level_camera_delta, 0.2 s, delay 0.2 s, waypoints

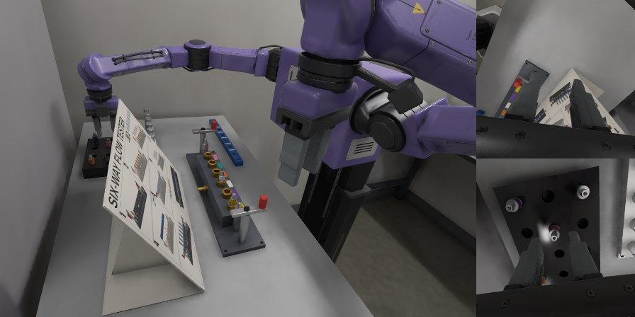R -394 444 807, 0 100 0, 94 0 35, 36. L 108 204 317, 0 100 0, -73 0 -68, 41. Base. Camera 534, 5 53 85, 100 -10 0

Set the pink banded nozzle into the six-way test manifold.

R500525500499500500500 L500500500 B500500499
